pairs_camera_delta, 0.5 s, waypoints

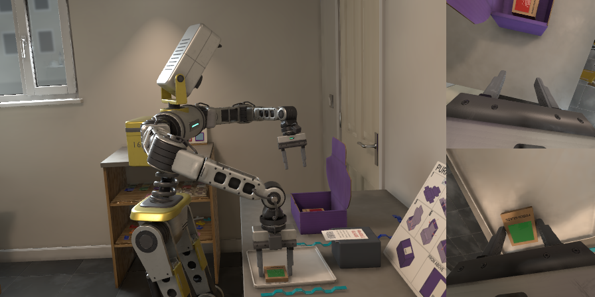R 138 324 1258, 6 98 18, 100 -5 -2, 65. L 287 66 1888, 14 99 -9, -99 14 4, 60. Base. Camera 565, -6 -98 -18

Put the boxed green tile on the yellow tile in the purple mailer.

R: position x=-1 y=-24 z=-5 rotation rx=+0.1 ry=+1.0 rz=+0.2 grip=-11 | base forward=+0 left=+0 turn_left=+0.0
